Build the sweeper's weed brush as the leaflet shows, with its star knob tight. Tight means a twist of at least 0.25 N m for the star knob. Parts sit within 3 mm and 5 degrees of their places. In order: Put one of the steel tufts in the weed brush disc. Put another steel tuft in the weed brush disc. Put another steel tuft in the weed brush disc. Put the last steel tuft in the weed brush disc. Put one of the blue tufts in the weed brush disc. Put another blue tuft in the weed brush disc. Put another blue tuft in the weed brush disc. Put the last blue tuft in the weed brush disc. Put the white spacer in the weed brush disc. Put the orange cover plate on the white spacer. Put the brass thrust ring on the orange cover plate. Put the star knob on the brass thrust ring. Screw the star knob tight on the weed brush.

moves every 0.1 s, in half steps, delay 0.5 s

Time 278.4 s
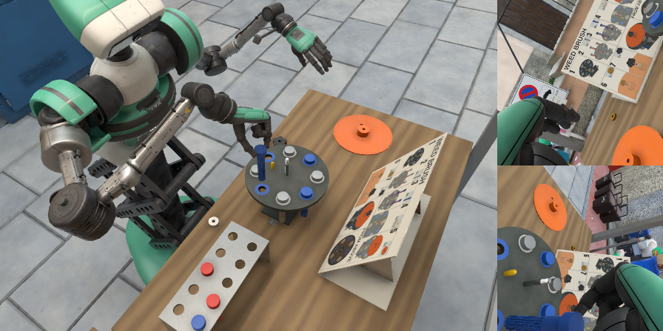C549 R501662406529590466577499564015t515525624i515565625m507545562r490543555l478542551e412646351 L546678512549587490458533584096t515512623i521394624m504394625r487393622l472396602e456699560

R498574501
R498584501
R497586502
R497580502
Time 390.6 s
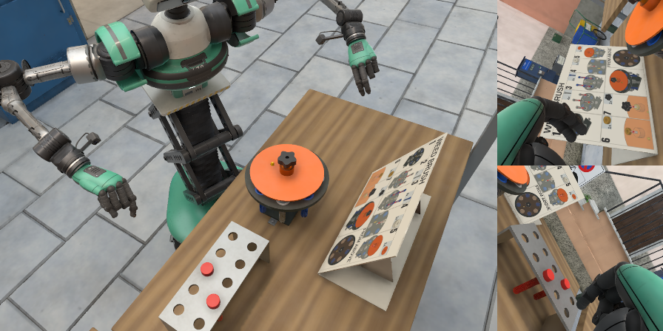C549 R416677371520587454592468479027t515518624i515576625m507544574r490540566l479539560e327642458 L581678481534587464519532593059t515491625i523416626m506416625r490460566l479460559e539644599

hold
hold
hold
hold
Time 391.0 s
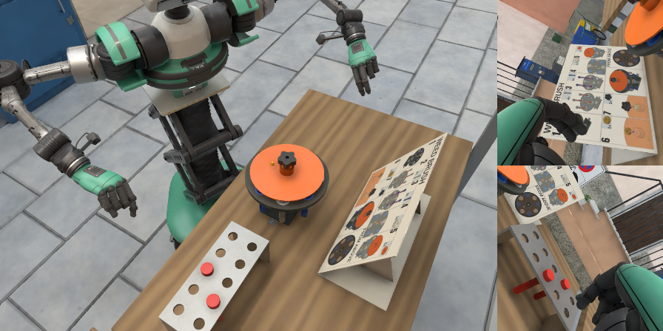C549 R416677371520587454592468479027t515518624i515576625m507544574r490540566l479539560e327642458 L581678481534587464519532593059t515491625i523416626m506416625r490460566l479460559e539644599

done
